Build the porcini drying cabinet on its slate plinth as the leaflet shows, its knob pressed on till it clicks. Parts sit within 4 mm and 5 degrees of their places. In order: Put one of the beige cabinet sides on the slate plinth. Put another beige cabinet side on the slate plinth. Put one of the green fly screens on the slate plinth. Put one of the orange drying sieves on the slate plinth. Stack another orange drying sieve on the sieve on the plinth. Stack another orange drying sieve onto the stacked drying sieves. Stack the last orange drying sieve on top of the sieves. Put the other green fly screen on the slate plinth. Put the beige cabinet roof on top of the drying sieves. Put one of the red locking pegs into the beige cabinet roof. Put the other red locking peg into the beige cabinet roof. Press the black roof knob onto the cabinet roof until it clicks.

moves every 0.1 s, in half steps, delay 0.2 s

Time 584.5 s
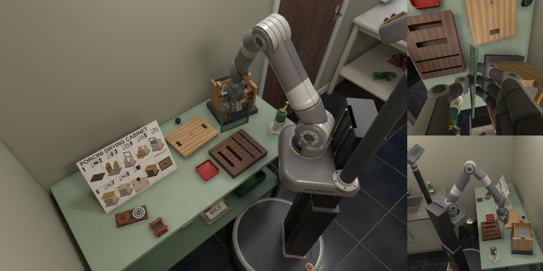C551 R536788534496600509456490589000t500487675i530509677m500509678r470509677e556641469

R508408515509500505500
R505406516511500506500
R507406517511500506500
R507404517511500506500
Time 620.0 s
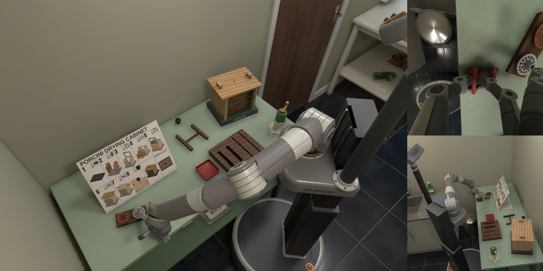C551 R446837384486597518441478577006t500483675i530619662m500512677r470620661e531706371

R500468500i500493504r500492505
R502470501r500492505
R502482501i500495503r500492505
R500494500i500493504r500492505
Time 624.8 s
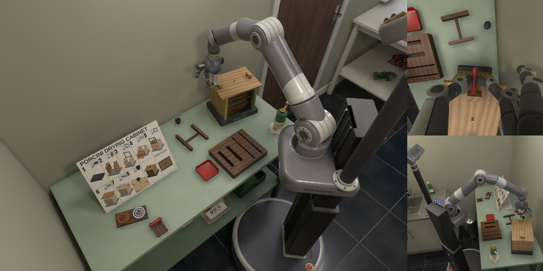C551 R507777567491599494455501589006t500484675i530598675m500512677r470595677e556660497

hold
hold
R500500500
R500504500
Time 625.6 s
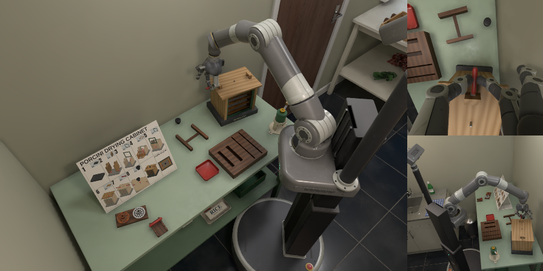C551 R507781567491599494455501589006t500484675i530598675m500512677r470595677e556661498

R512500504499500502500
R511502506
R511502506
R509500505
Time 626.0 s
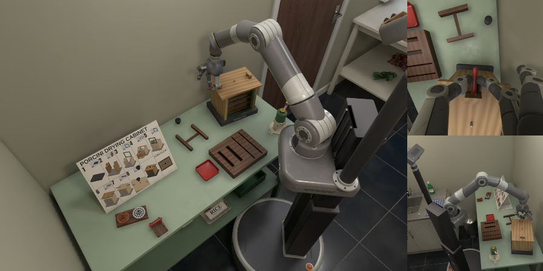C551 R510782568490599493455502589006t500484675i530598675m500512677r470595677e557662499

R510500503
R510502503
hold
R502500501
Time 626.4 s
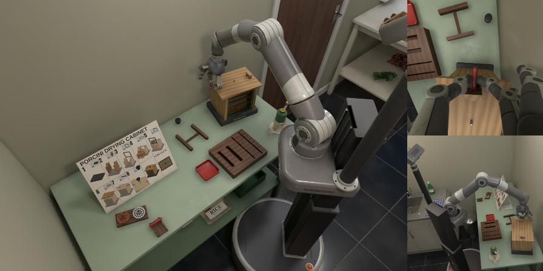C551 R512782569490599493455502589006t500484675i530598675m500512677r470595676e558661500

hold
hold
Rt500508497i500499500m500489496
Rt500502499m500497499
Rt500499500i500501500m500501500
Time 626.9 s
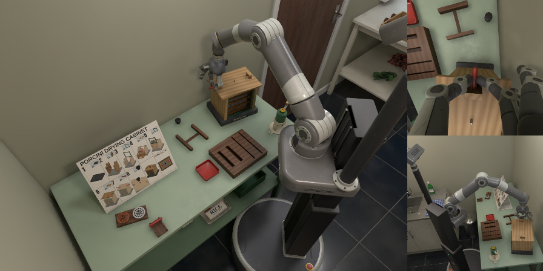C551 R512782569490599493455501589006t500484675i530598675m500512677r470595676e558661500

Rt500497500i500501500m500502500
Rt500496500m500503500
Rt500496500m500504500
hold
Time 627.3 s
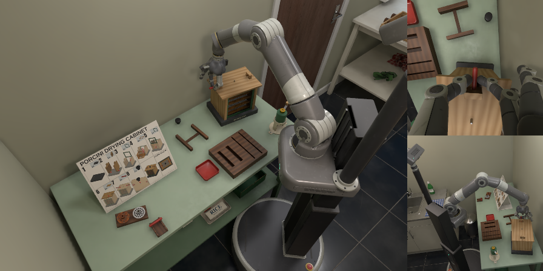C551 R512782569490599493455502589011t500481675i530599675m500515678r470595676e558661500

Rt500499500
hold
Rt500501500
R496500498501500498500
R481500490503500495500
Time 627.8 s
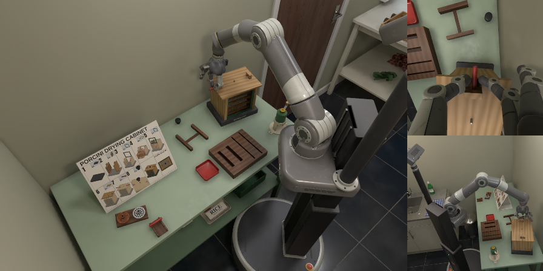C551 R512782569490599493455502589016t500479675i530598675m500518678r470595676e558661500

R463500480503498490500
R454498471505500487500
R458498468507500488500
R480498465t500499500i500507496m500502500r500509496
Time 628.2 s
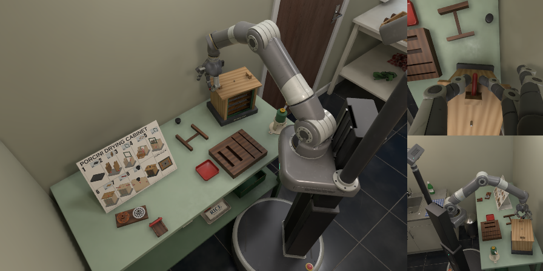C551 R506782566497600496455502589015t500479675i530598675m500518678r470595676e552662496

R508500468i500514491r500517491
R519498485500500500500t500498500i500515490m500502500r500518489
R520500501i500515490r500514491
R518500509i500514490r500512491
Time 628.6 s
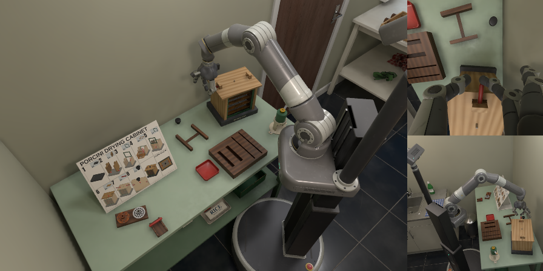C551 R505782560499600498455502589018t500478675i530609669m500520678r470609669e550659491

R519500510i500510492r500511491
R520500509
R520500509
R519500508i500502498r500503497
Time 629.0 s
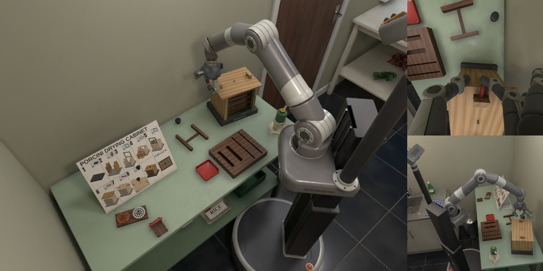C551 R509782562500600498455502589019t500478675i530622659m500520678r470619662e552659492

R514500508
R509500505
Rr500503497
Rr500503497
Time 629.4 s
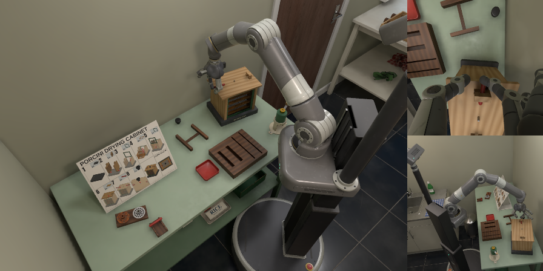C551 R512782563499600498455502589019t500477675i530624657m500520678r470618663e554658493

Rr500503497
R498494499
R493478496r500505496
R487468486502500501500r500506495
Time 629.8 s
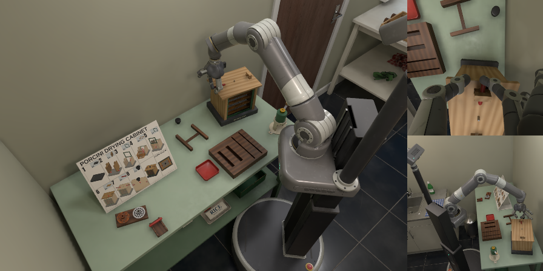C551 R512782563500600498455502589019t500477675i530624657m500520678r470616665e554658493

R479482455506500506500
R470504425509498512500r500505496
R463518408511496513500r500505496
R463522408511498513500r500505496
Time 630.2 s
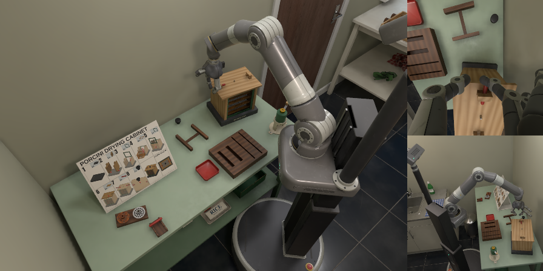C551 R508778554495600502454496589019t500477675i530624657m500520678r470619662e555651486

R463526408510498515500r500504497
R463526408512496516500
R464526406512496516500
R464526406510498515500
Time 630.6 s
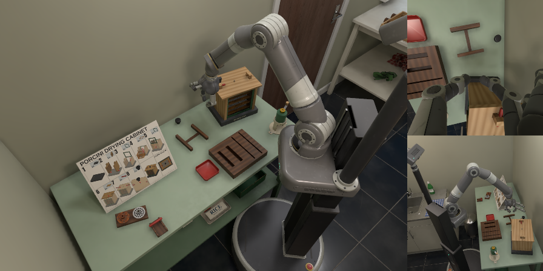C551 R499784534484598511453483587019t500477675i530624657m500520678r470624658e555644475

R463526408509498514500
R463526408507496513500
R462526407506496510500
R463526408502496508500
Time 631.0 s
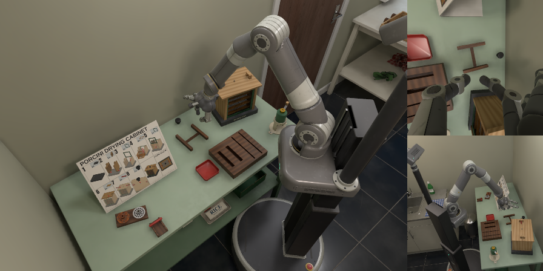C551 R492789515474595517454473585019t500477675i530624657m500520678r470624658e553642469

R462526409499496506500
R462526409497496505500
R462526409494496503500
R461526408494494503500
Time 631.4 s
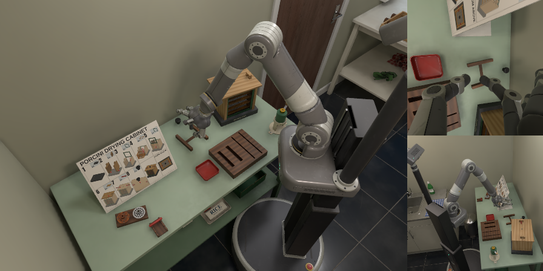C551 R483796492468593517453469583019t500477675i530624657m500520678r470624658e546644459

R460524410494494503500
R462526409494496503500
R462526409494496503500
R463526408494496503500
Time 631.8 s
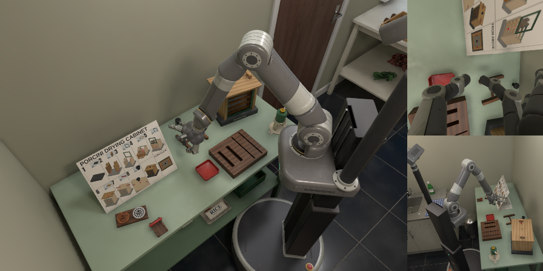C551 R474801472465593511451472582019t500477675i530624657m500520678r470624658e539648452

R462524409496496503500
R462524409499496502500
R464524410499496497500
R464522415501496494500
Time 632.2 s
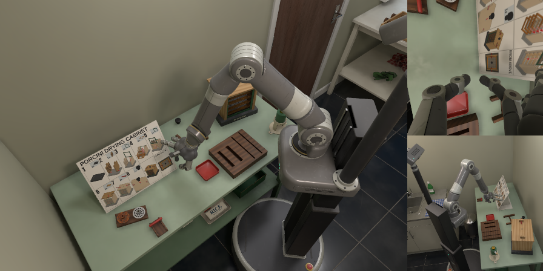C551 R467806454464593508449473582019t500477675i530624657m500520678r470624658e533651445

R465522422504498493500
R469520427507500492500
R468518424507498492500e494542388
R463522417507498490500e499552393
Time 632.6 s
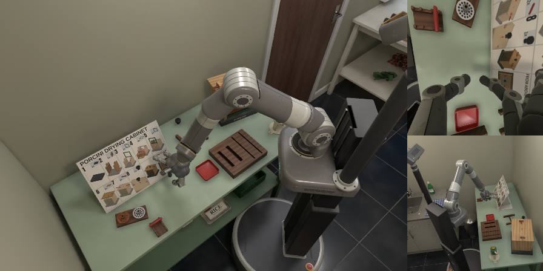C551 R459812436468594508446475581019t500477675i530624657m500520678r470624658e527658423

R461526413507500488500e501566389
R462526407508498486500e504572395
R462524407508498489500
R463524412508498489500
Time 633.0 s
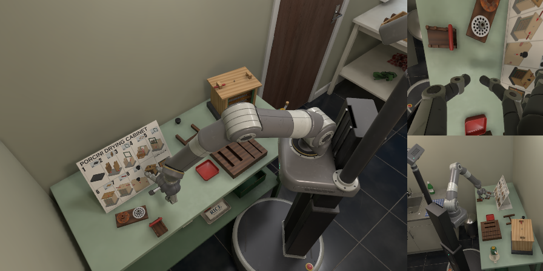C551 R450818414478597513443476579019t500477675i530624657m500520678r470624658e527674393

R467522423506498489500
R473518440504498493500
R482512461503498495500
R492504485501500498500
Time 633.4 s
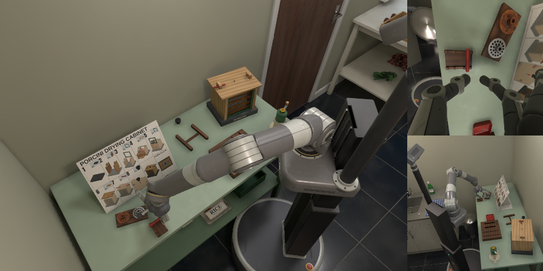C551 R443823397486597518440477577019t500477675i530624657m500520678r470624658e527690381

hold
hold
hold
R500518500
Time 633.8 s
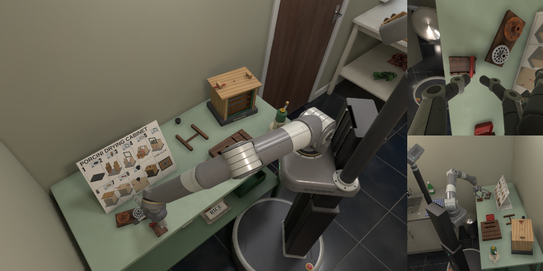C551 R442823395487597519440477577019t500477675i530624657m500520678r470624658e527692380

R499538502499502502500
R498548504
R496546503497502501500
R499540502
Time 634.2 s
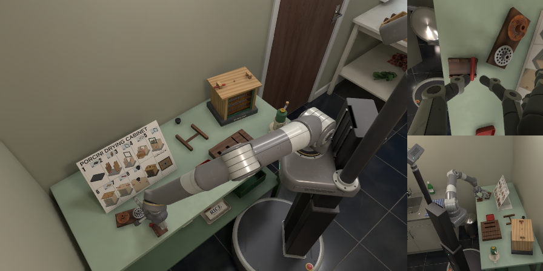C551 R442830395486597519441477577019t500477675i530624657m500520678r470624658e525697380

R499530502
R500516500
hold
Rt500499501
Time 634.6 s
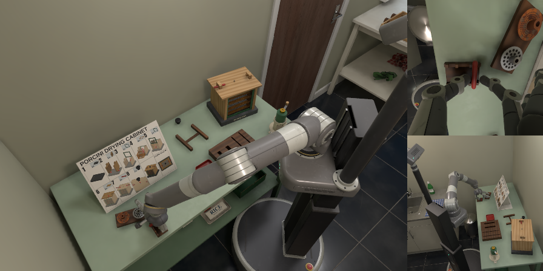C551 R442837395487597518441478578019t500478675i530624657m500520678r470624658e524702381

hold
Rt500502501m500496500
Rt500504500
Rt500504500m500495500
Rt500505500m500495500
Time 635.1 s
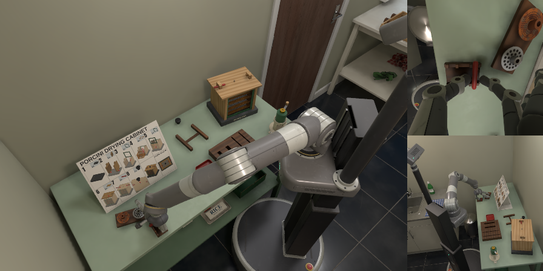C551 R442837395486597518441478578015t500479676i530624657m500518678r470624658e524702381

Rt500504500m500495500
Rt500504500m500495500
Rt500501499m500497498
Rt500505498i500495504m500490496r500498501
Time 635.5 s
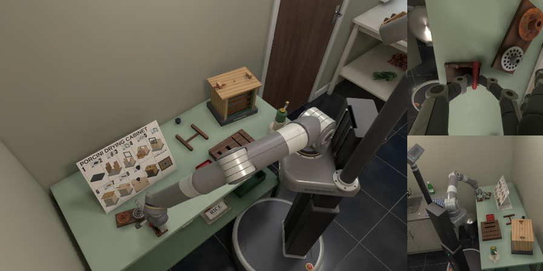C551 R442837395486597518441478578008t500483676i530624657m500514679r470624658e524702381

Rt500509496i500493506m500484493r500494505
Rt500511496i500492506m500484493r500491507
R500498500i500492506m500484493r500492506
R500486500t500511496i500492506r500495504
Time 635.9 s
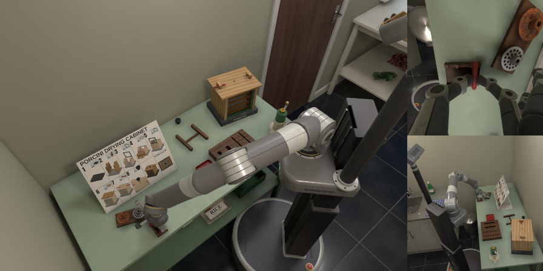C551 R442837395486597518441478578006t500483675i530620661m500512678r470617663e524702381

R499474502i500492505r500498501
R502468501i500492505
R502470501i500492505r500499500
R500482500i500492505r500496503
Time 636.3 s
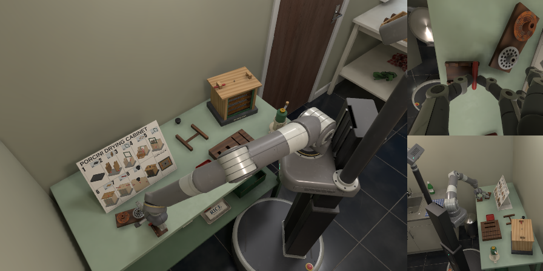C551 R442833395486597518441478578005t500484675i530610668m500512678r470609670e524700381

Ri500492504r500493504
R500500500i500491504r500494503
Ri500493504r500499500
R503496504r500498501
